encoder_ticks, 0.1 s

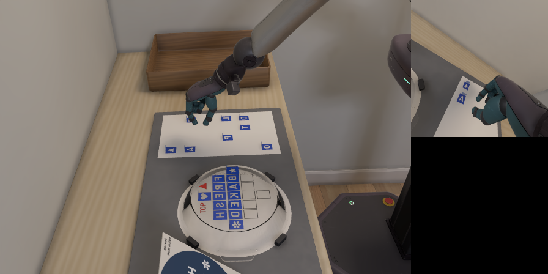R joints -23 54 -20 89 18 1 6, 681 79 98, 7 -1 -100, 99 -13 7, 6, tips 15 32 124, 16 61 125, 7 44 73, -10 40 66, -21 39 59. Torso joints 756. Base. Camera 636 947 750, 3 -77 -63, -100 0 -4
1784,2659,1821,3056,2251,2061,2119,6,15,32,124,16,61,125,7,44,73,-10,40,66,-21,39,59,756,0,0,2048

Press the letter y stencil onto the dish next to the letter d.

1951,2681,1935,3005,2187,2053,2052,5,15,32,124,16,61,125,7,43,74,-10,40,65,-21,39,59,756,0,0,2048
